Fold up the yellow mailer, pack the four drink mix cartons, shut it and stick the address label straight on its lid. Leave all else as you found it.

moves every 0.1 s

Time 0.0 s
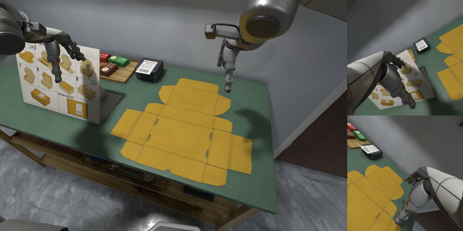C549 R538571353500600500512500599104t509490633i525612635m507613635r489613631e619532308 L418574365500600500488500401104t509510633i525388635m507387635r489387631e362574290

R501499499 L501499499
B497503499
B489510495
B479519489
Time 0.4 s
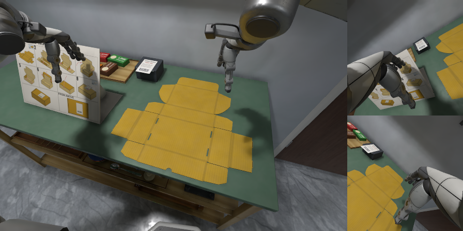C550 R538572352500600499512501599104t509490633i525612635m507613635r489613631e619531308 L418574365500600499488499401104t509510633i525388635m507387635r489387631e362574289

B470528485
B463535482
B457540479
B455541477
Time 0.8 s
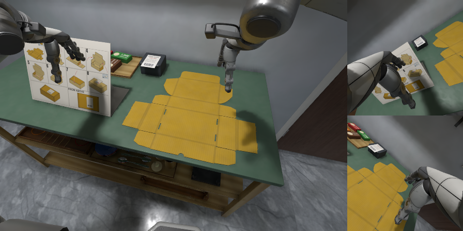C549 R538571353500600500512500599104t509490633i525612635m507613635r489613631e621531311 L418574365500600500488500401104t509510633i525388635m507387635r489387631e364574291

B456541478
B460538480
B466532482
B473525486
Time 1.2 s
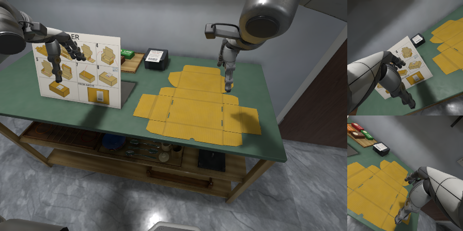C549 R538571353501600500512500599104t509490633i525612635m507613635r489613631e621532311 L419574366500600500488500401104t509510633i525388635m507387635r489387631e364574292

B483516492
B493506497
hold
hold
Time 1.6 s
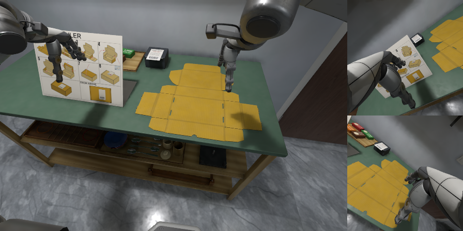C549 R538572353500600500512500599104t509490633i525612635m507613635r489613631e620532308 L419574366500600500488500401104t509510633i525388635m507387635r489387631e362574291

hold
L498498496
hold
hold
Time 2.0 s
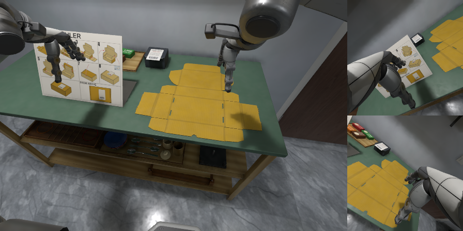C549 R538571353500600500512500599104t509490633i525612635m507613635r489613631e620532308 L419574365500600500488500401104t509510633i525388635m507387635r489387631e362574290

hold
hold
R500500498500501501500
R498502496498502504500
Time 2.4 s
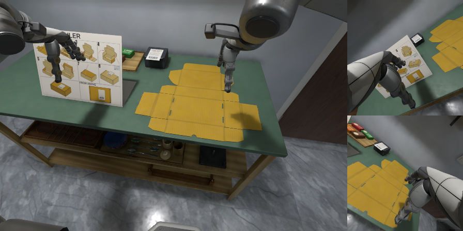C549 R538571353499600499513501599104t509490633i525612635m507613635r489613631e619532308 L419574365500600500488500401104t509510633i525388635m507387635r489387631e362574290

R495506495496503507500e501506500
R493509494494505511500e504507498
R491512492492508515500e505509497
R488513491490511518500e506512497
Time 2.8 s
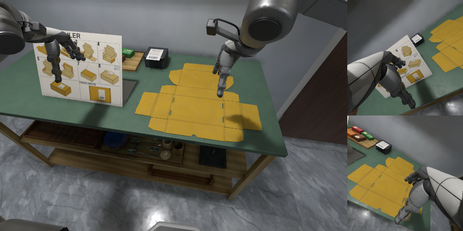C549 R533576350481598490521514597104t509490633i525612635m507613635r489613631e621534307 L419574365500600500488500401104t509510633i525388635m507387635r489387631e362574290

R485513489487513521500e506516497
R483512488484516525500e508519495
R481510489481520528500e509521494
R480507489477524530500e509521493 Le500499500
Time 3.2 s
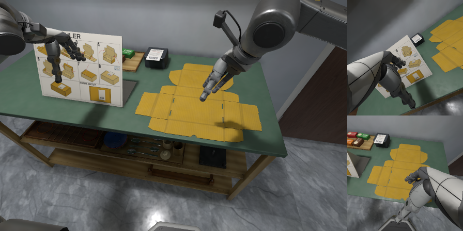C549 R523581345443579478534547581104t509490633i525612635m507613635r489613631e624542305 L419574365500600500488500401104t509510633i525388635m507387635r489387631e362574290

R480502490474528532500e511521491
R480496494470531534500e512524489
R481488500465534536500e512525488
R483479506460537539500e510524488
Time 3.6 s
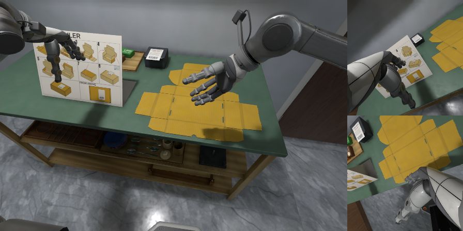C549 R512576344405530490526592531104t509490633i525612635m507613635r489613631e628551302 L418574365500600500488500401104t509510633i525388635m507387635r489387631e362574290

R487470513454539542500e510524487
R493459521450540544500e511523486
R501451530447538546500e508520488
R510448536446536547500e507517489
